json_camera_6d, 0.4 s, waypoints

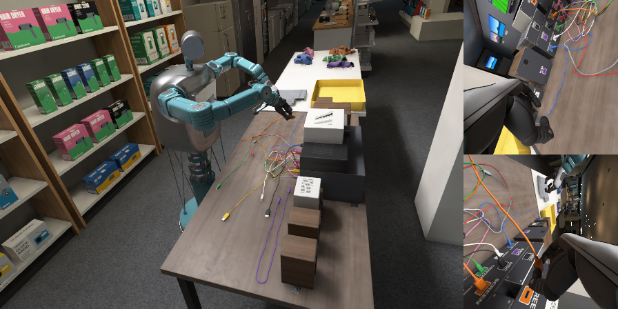R 282 -173 1278, 68 71 19, 32 -52 79, 5, tips 19 32 107, 18 61 109, 7 44 63. L 279 -346 1755, 33 69 65, -67 -32 67, 13, tips 17 -27 107, 17 -67 108, 6 -43 74. Base. Camera 830, -12 -84 -52
{"right": {"position": [0.282, -0.173, 1.278], "rotation": [-0.657, 0.476, 0.584, 0.324, -0.522, 0.789], "gripper": 0.005, "thumb": [0.019, 0.032, 0.107], "index": [0.018, 0.061, 0.109], "middle": [0.007, 0.044, 0.063]}, "left": {"position": [0.279, -0.346, 1.755], "rotation": [-0.668, 0.655, -0.353, -0.667, -0.317, 0.674], "gripper": 0.013, "thumb": [0.017, -0.027, 0.107], "index": [0.017, -0.067, 0.108], "middle": [0.006, -0.043, 0.074]}, "base": [0.000, 0.000, 0.000]}

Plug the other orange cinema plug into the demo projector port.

{"right": {"position": [0.306, -0.143, 1.263], "rotation": [-0.682, 0.493, 0.540, 0.287, -0.499, 0.818], "gripper": 0.000, "thumb": [0.022, 0.059, 0.087], "index": [0.025, 0.033, 0.087], "middle": [0.007, 0.044, 0.063]}, "left": {"position": [0.273, -0.361, 1.681], "rotation": [-0.707, 0.682, -0.190, -0.559, -0.373, 0.741], "gripper": 0.032, "thumb": [0.016, -0.014, 0.109], "index": [0.015, -0.080, 0.110], "middle": [0.006, -0.044, 0.074]}, "base": [0.000, 0.000, 0.000]}
